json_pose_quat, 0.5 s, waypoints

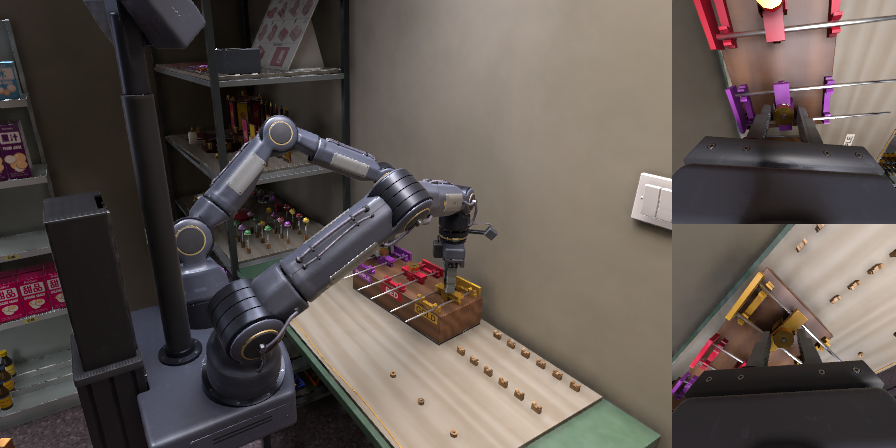R 613 -117 937, 0 0 -100, -59 -81 0, 38. L 590 135 936, 0 0 -100, -100 9 0, 38. Base. Camera -138 -882 1522, 45 81 -37, 87 -50 -2
{"right": {"position": [0.613, -0.117, 0.937], "rotation": [0.002, 0.951, -0.309, 0.000], "gripper": 0.038}, "left": {"position": [0.590, 0.135, 0.936], "rotation": [0.001, -0.674, 0.739, 0.000], "gripper": 0.038}, "base": [0.000, 0.000, 0.000]}

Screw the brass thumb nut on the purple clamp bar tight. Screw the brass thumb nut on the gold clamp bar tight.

{"right": {"rotation": [0.002, 0.951, -0.310, -0.002], "gripper": 0.000}, "left": {"position": [0.590, 0.134, 0.935], "rotation": [0.002, -0.672, 0.741, 0.000], "gripper": 0.000}}
